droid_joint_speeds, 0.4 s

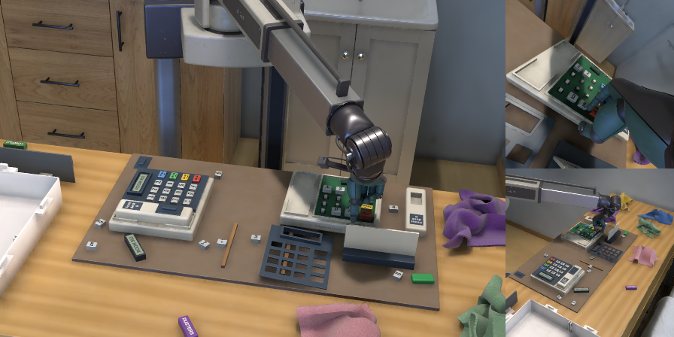R joints -15 83 296 17 -107 -143, 711 217 69, 13 -5 -99, -93 35 -14, 10, tips 15 27 122, 15 69 123, 6 36 87, -8 31 78, -19 32 70. Torso joints 712. Base. Camera 1986 -190 1025, -83 12 -54, 12 99 3

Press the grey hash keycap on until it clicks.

[0.01, 0.03, -0.010, 0.00, -0.03, 0.00, 0.90, 0.000, 0.000, 0.000, 0.000, 0.000, 0.000, 0.000, 0.000, 0.000, 0.000, 0.000, 0.000, 0.000, 0.000, 0.000, 0.000, 0.000, 0.000, 0.000]
